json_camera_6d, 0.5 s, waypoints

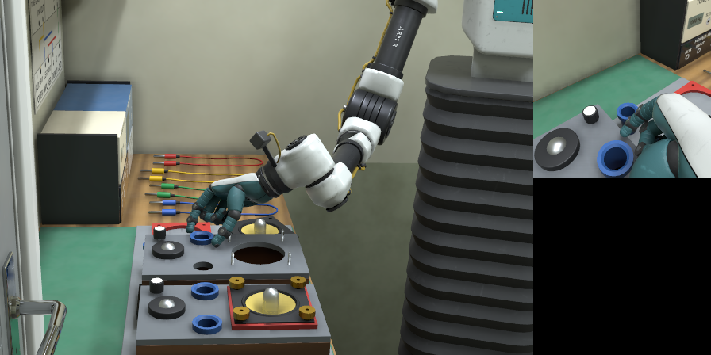R -109 96 1438, -52 84 -17, -67 -27 69, 37, tips 15 10 124, 15 81 125, 7 44 70, -10 41 61, -22 39 55. Base. Camera 697, 4 -94 -34
{"arm": {"position": [-0.109, 0.096, 1.438], "rotation": [-0.530, -0.469, -0.706, -0.673, -0.274, 0.687], "gripper": 0.037, "thumb": [0.015, 0.010, 0.124], "index": [0.015, 0.081, 0.125], "middle": [0.007, 0.044, 0.070], "ring": [-0.010, 0.041, 0.061], "little": [-0.022, 0.039, 0.055]}, "base": [0.000, 0.000, 0.000]}

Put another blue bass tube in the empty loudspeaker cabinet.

{"arm": {"position": [-0.161, 0.058, 1.466], "rotation": [-0.485, -0.461, -0.743, -0.729, -0.256, 0.635], "gripper": 0.038, "thumb": [0.015, 0.011, 0.124], "index": [0.015, 0.083, 0.125], "middle": [0.007, 0.044, 0.074], "ring": [-0.010, 0.041, 0.064], "little": [-0.021, 0.039, 0.059]}, "base": [0.000, 0.000, 0.000]}
